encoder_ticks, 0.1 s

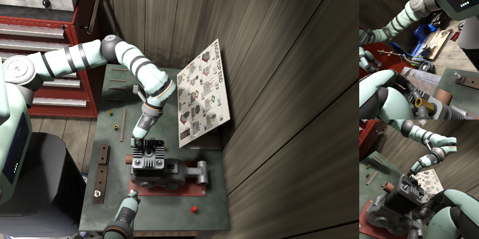R joints 70 80 -28 112 138 -79 5, 476 -187 1081, 7 20 -98, 36 91 21, 14, tips 14 20 91, 14 58 92, 6 36 62. L joints 98 49 -57 86 156 -98 -21, 488 32 1048, -2 -4 -100, 40 91 -5, 3, tips 15 -28 90, 16 -49 92, 5 -37 53. Torso joints 178. Base. Camera 511 -332 1797, 12 51 -85, 99 -2 13
2849,2962,1734,3323,3622,1154,2109,14,14,20,91,14,58,92,6,36,62,3165,2602,1401,3029,3818,930,1804,3,15,-28,90,16,-49,92,5,-37,53,178,0,0,2048

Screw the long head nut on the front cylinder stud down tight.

2847,2961,1734,3322,3622,1154,2107,14,14,20,91,14,58,92,6,36,62,3167,2699,1373,3193,3587,1170,2068,5,15,-26,90,15,-50,92,5,-37,53,178,0,0,2048
